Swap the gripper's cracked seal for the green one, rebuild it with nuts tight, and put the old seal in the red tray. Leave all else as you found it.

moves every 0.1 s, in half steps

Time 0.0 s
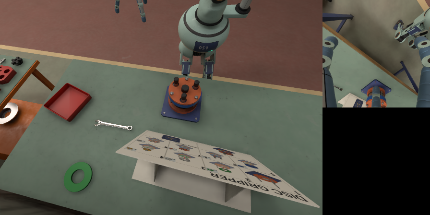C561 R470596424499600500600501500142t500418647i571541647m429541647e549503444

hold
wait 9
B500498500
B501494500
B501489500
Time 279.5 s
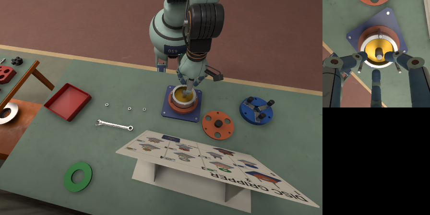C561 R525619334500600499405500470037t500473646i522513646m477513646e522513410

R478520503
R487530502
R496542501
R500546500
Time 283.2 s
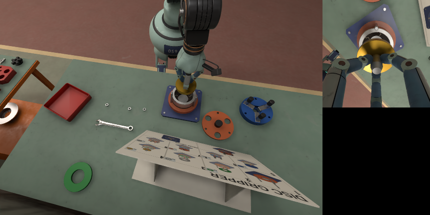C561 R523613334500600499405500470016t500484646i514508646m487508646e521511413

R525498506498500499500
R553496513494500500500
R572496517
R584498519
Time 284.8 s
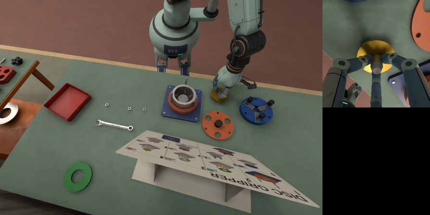C561 R567645343500600496405499470016t500484646i514508646m487508646e539521401

R499514502t500505498i493496497m507496497
R499504502t500499500i501500500m499500500
Rt500497500i502502500m497501500
Rt500495500i504502500m496502500
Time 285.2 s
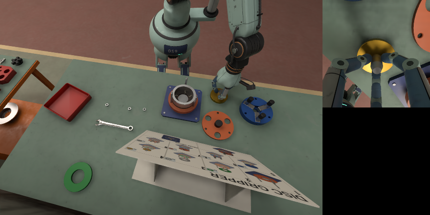C561 R567646343500600496405499470021t500482646i517510647m485509646e540522401

Rt500490500i508505499m491505500
Rt500492500
Rt500496500i504503500m495503500
Ri501501500
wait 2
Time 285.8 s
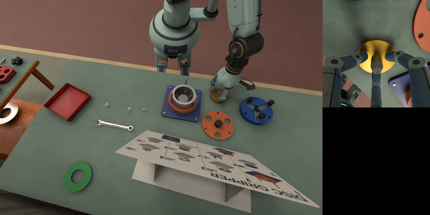C561 R567646343500600496405499470037t500474646i523514646m477513646e540522401

R500486500504500501500t500487500i511506500m488507500
R501474498506500500500t500475500i521512500m478513500
R501466498t500465500i530517500m470518500
R500460500t500470500i527515500m473516500
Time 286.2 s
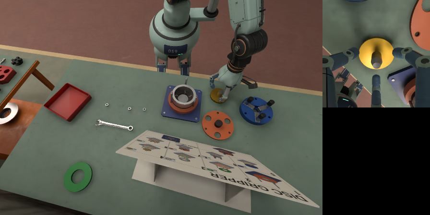C561 R567641343500600499405500470080t500451647i541524647m459524647e539521402

R500454500
R500452500
R501444498
R496440499
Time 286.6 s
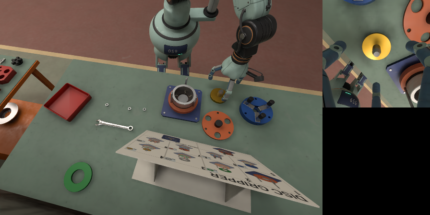C561 R567630343500600499405500470119t500432646i558533647m442534647e537516407

R482442496i501501500
R466448493
R455458490
R445468487
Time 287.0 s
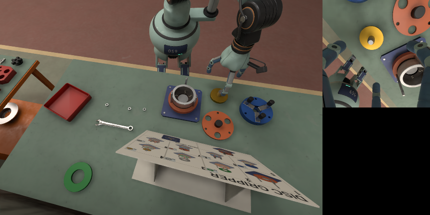C561 R560619342501600499405500470120t500432646i559534647m441534647e532512412

R439484487
R435496487
R433500487
R433500485
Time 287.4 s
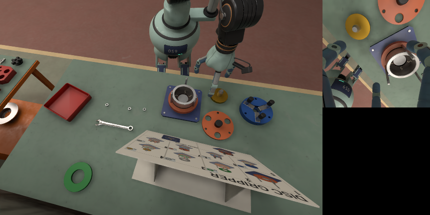C561 R546617339501600499405500470120t500432646i559534647m441534647e528511413

R435500486
R439500487
R443500488
R449502490
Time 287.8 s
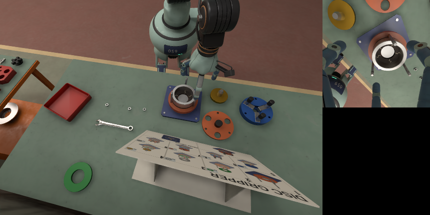C561 R533617336501600499405500469120t500432646i559534647m441534647e524512412

R454508492
R463512492
R471518493
R478522495
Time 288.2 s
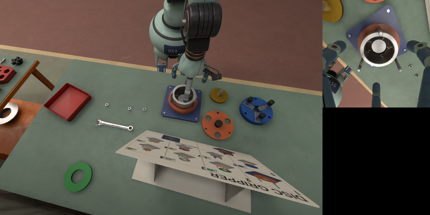C561 R524619334500600499405500470120t500432646i559534647m441534647e521513410

R488534498
R496548501
R500556500
R500554500
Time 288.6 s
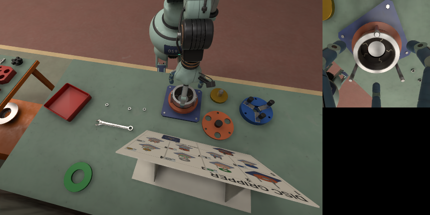C561 R523629334500600499405500470120t500432646i559534647m441534647e521516405

R500546500
R500532500
R502516501
hold
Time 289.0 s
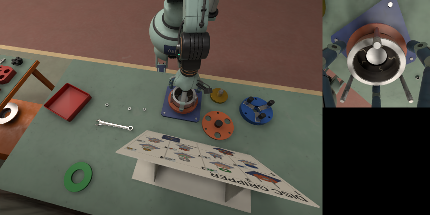C561 R523636334500600499405500470120t500432646i559534647m441534647e521518402

R500500500
Rt500506500i496498500m504497500
hold
Ri496498500m504497500
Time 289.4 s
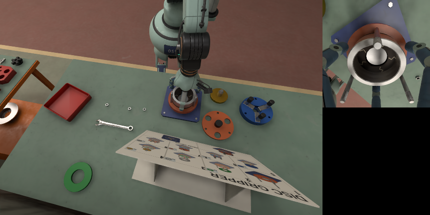C561 R523636334500600499405500470111t500438646i556532647m445531647e521518402

Ri496498500m504498500
Ri496497500m505498500
Rt500501500i496497500m505498500
Rt500503500i496497500m504497500
Rt500504500i496498500m504497500
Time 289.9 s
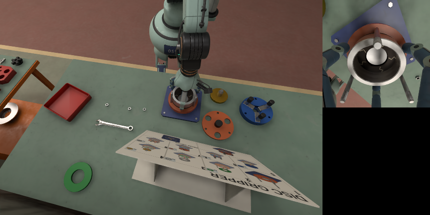C561 R523636334500600499405500470104t500439646i552530647m450529647e521518402

Rt500504500i500501500m504497500
Rt500503500i500501500m501500500
Rt500503500
Rt500503500i492495500m507496500
Rt500512500i480488499m519489498
Rt500521499i470482496m530482495
Rt500523498i469482495m531482494
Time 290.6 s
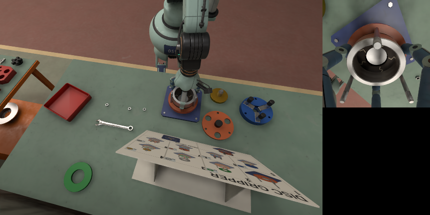C561 R523636334500600499405500470096t500443647i549528647m453527646e521518402

hold
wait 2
R500490500
R500476500
R500460500
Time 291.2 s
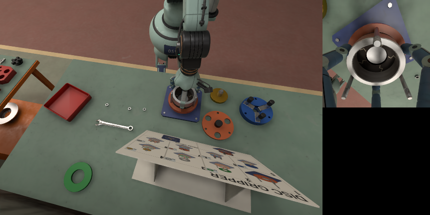C561 R523634334500600499405500470096t500443647i549528647m453527646e521518403

R500448500
R500442500
R500440500
R500442500
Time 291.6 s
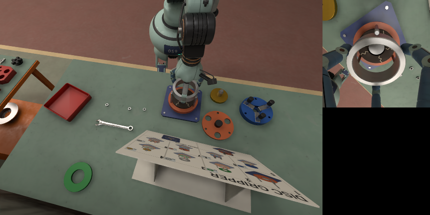C561 R523622334500600499405500470096t500443647i549528647m453527646e521514409

R500450500
R500470500
hold
R501498498
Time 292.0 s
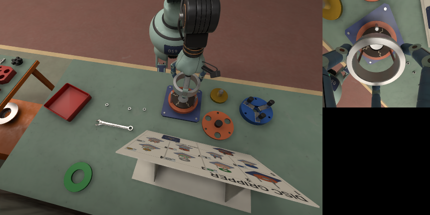C561 R523615334500600499405500470096t500443647i549528647m453527646e521512412

hold
R497498503
R476498515
R455498530499500497500
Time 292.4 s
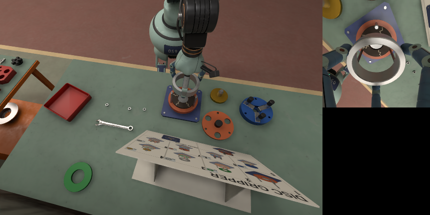C561 R521615335500600499405500470096t500443647i549528647m453527646e521511412

R434496542
R421496550
R413498556
R405500562
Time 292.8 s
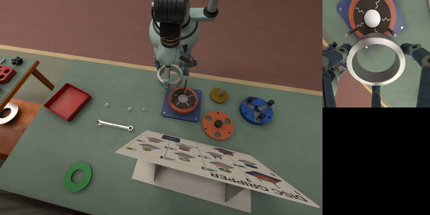C561 R504615346501600498405501469096t500443647i549528647m453527646e517507420

R399506566
R405518562
R423550549m529482494
R445582533
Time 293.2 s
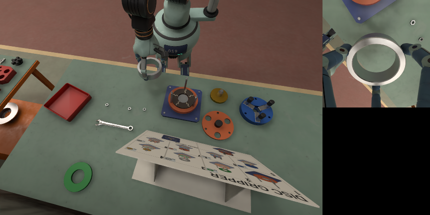C561 R484621359501600498405501469096t500443647i549528647m453527646e512506424

R471594518
R491592508
R501580503
R502566501
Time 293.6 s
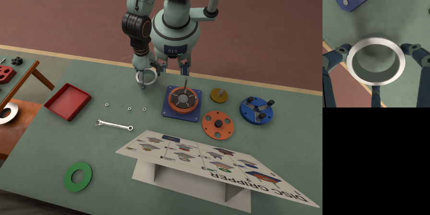C561 R481639361501600499405501470096t500443647i549528647m452526646e506512413

R500546500
R500532500t500518499i477487498m523486497
R502516501t500506500i492496500m508495500
R502504501t500499500i501501500m499501500
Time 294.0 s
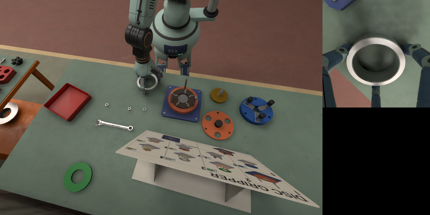C561 R481648361501600499405500469097t500443647i549528647m452527647e504516408

Rt500497500i503501500m497502500
R500500500t500495500i504502500m496502500
Rt500488500i510506500m489507500
Rt500491500i508505500
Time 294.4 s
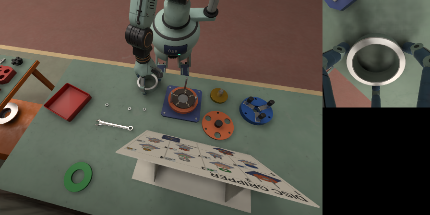C561 R481648361501600499405500469109t500436647i555531647m447530647e504516408

Rt500495500i505503500m494504500
hold
Rt500501500
hold
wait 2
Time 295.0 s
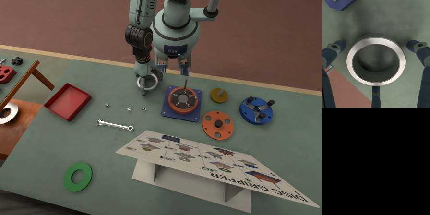C561 R481648361501600498405500469121t500432647i559534647m441534647e504516408

R500486500
R500472500502500501500
R500460500
R500458500
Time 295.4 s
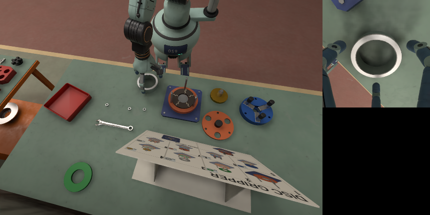C561 R481642361500600499405500469121t500432647i559534647m441534647e506513411

R500470500
hold
hold
hold
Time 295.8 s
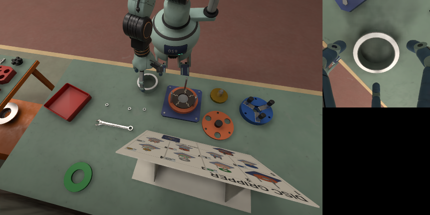C561 R481639361500600499405500469121t500432647i559534647m441534647e507512413

Rt500499500
Rt500495500i503502500m497502500
Rt500491500i507505500m492505500
Rt500489500i510506500m490506500
Rt500492500i508505500m492505500
Rt500495500
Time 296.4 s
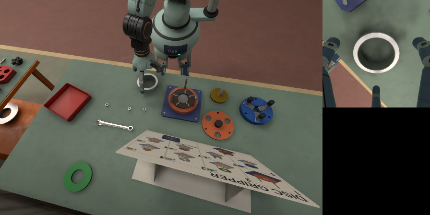C561 R481639361500600499405500469142t500420647i570540647m430540647e507512413

hold
hold
hold
R500492500500504500500t500512500i490494500m510494500
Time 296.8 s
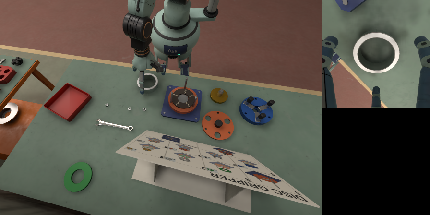C561 R481639361500600499405500470142t500419647i570541647m429541647e507512413

R500484500500510500500
R500478500500514500500t500510499i492495499m509495499
R498476499500514500500t500507499i492495499m509495499
R498472499500516500500t500506500i491495500m510494500
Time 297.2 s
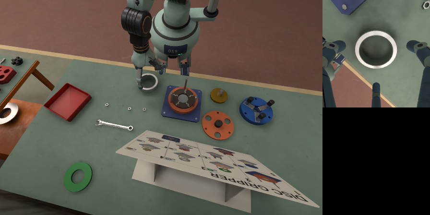C561 R481634361500600499402500480117t500433647i557533647m443533647e508510416

R500472500500518500500t500505500i490495500m510494500
R503468499500520500500t500506500i490494500m511494500
R503466499500520500500t500507500i491495500m510494500
R505464497500522500500t500508500i490494500m510494500
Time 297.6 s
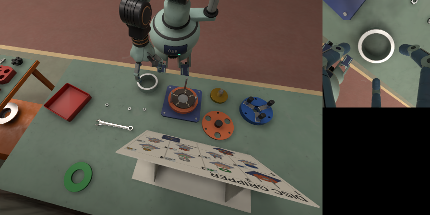C561 R481627361500600499400500495093t500441647i546527647m456526647e510508420

R506462496500524500500t500508500i490494499m510494497
R511460493502526501500t500508500i490494495m510494493
R516462490502528501500t500508500i490494490m510494489
R526474485500528500500t500508500i489494487m511494489
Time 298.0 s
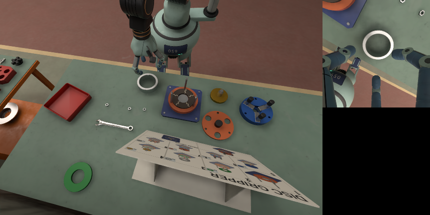C561 R484619359500600499401500515066t500451647i532519640m469518638e512506424

R536484480500528500500t500512494i491495490m504498494
R541492477500528500500t500512491i496498495m503498497
R541496476500528500500t500512488i497498498m502499498
R540498475500528500500t500510492i499499500m499500500
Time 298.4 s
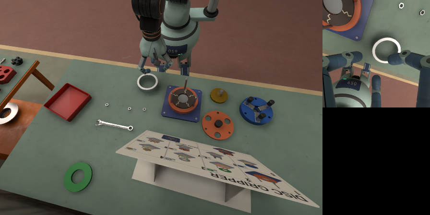C561 R493617354499600499407500536047t500466636i526515632m474515633e514506424

R540498475500528500500t500508498i492495496m507496496
R541500477501530498500t500496503i499500500m501499500
R538500479499528497500t500499499
R536500478498526499500t500501496i503502502
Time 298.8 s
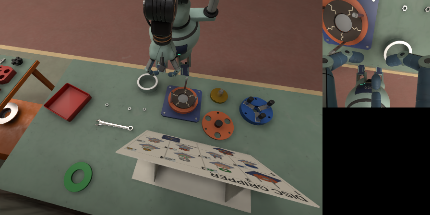C561 R501617349500600499417501555043t500468635i524514632m475514632e516507421

R536500480500524500500t500503497i498499499m503498499
R533500481500520500500t500508496i489493494m512493493
R531500483500518500500t500501500i497498499m503499499
R528502484i504502502m496503502
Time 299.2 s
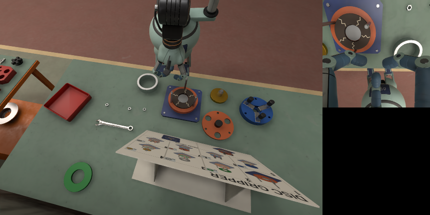C561 R509617345500600499426500567031t500473632i518511630m481511630e517508419

R526504485
R521508486t500499500m495503502
R518510489
R516512490
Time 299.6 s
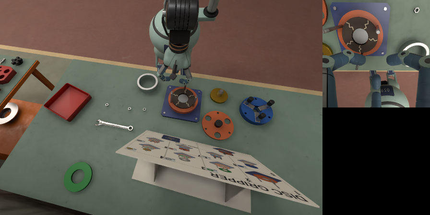C561 R513619342500600499426500567041t500471633i525514632m475514633e518509416

R515510492
R508506494
R503502499
hold
hold
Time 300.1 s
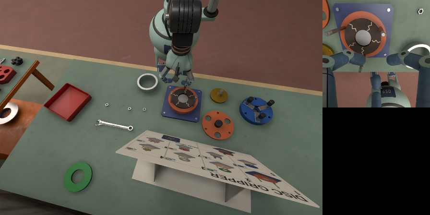C561 R515620341500600499426500567042t500471632i525514632m475515633e519510415

R500524500503500503500
R500552500506502506500
R501568498508502509500
R501572498508500509500
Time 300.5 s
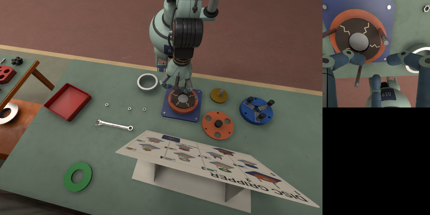C561 R515631341495600504426494567042t500471632i525514632m475515633e519514408

R500566500
R499558502
R499542502
R500528500
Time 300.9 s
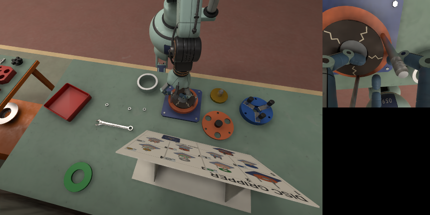C561 R515642341494600505426492567042t500471632i525514632m475515633e520519401

R500516500
hold
Rt500499502
Rt500504502i496498500m504497500
hold
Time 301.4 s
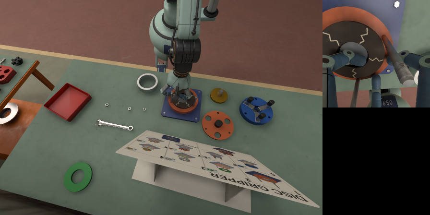C561 R515643341494600505426493567041t500472631i525514632m475514633e520520400

Ri496498500m504497500
Rt500502501i496497500m505498500
Rt500497501i496497500m505498500
Ri496497500m505498500
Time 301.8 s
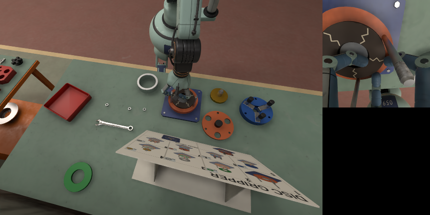C561 R515643341494600504426493567031t500476632i520512633m480511633e520520400

Rt500501500i497498498m502498498
Rt500506499i493496495m506495495
Rt500510496i488493490m511492491
Rt500511496i487491490m512491491
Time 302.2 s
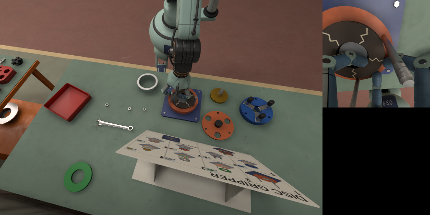C561 R515643341494600505426493567027t500475631i516512632m484511632e520520400

Rt500512495i487489490m513490490
Rt500512496i489489491m511489491
Ri490488492m509488492
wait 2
R500492500t500512495i491487491m507487492
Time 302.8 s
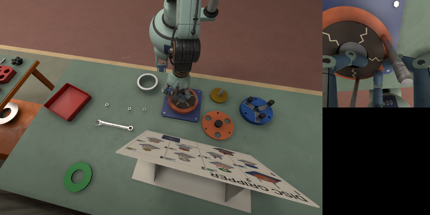C561 R515643341494600505426493567025t500475632i515512632m487512632e519520400

R500480500
R500468500
R500458500
R500456500t500515491i493489492m506489493
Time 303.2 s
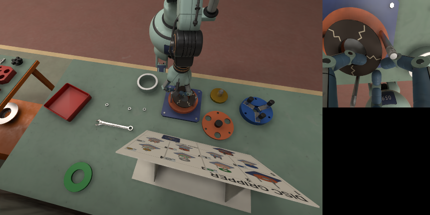C561 R515637341494600505426492567024t500472635i515509631m487508631e520517404

R500456500
R500456500t500516489i494491494m504491495
R500456500
R501456498i495491495m503491496
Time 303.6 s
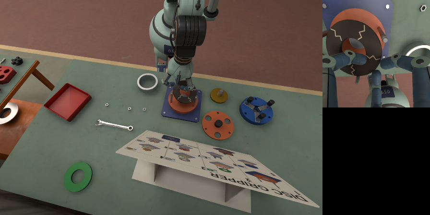C561 R515626341494600505426492567024t500472635i514508630m487508630e520514409

R501456498
R500456500
R500460500t500517488i496491496m502490497
R500476500
